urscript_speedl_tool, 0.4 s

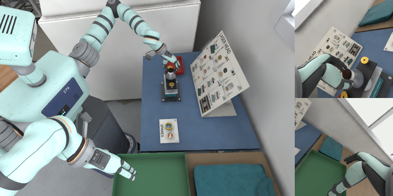R -134 450 83, 0 100 0, 91 0 -41, 81, tips 13 -10 103, 18 89 104, 3 90 105. L 61 599 600, 0 100 0, -96 0 29, 35, tips 13 -15 105, 18 -63 106, 4 -63 105. Base. Camera 801, -9 82 57, 99 11 0

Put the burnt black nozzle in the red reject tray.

speedl(in_tool([0.000, 0.000, 0.000, 0.00, 0.00, 0.00]), a=5) # right
rq_move(0) # right
set_thumb([0.000, 0.000, 0.000]) # right
set_index([0.000, 0.000, 0.000]) # right
set_middle([0.000, 0.000, 0.000]) # right
speedl(in_tool([0.002, -0.001, -0.003, 0.00, 0.01, -0.02]), a=5) # left
rq_move(181) # left
set_thumb([0.000, -0.016, 0.000]) # left
set_index([0.000, 0.015, 0.000]) # left
set_middle([0.000, 0.013, 0.000]) # left
set_base([0.000, 0.000, 0.000])
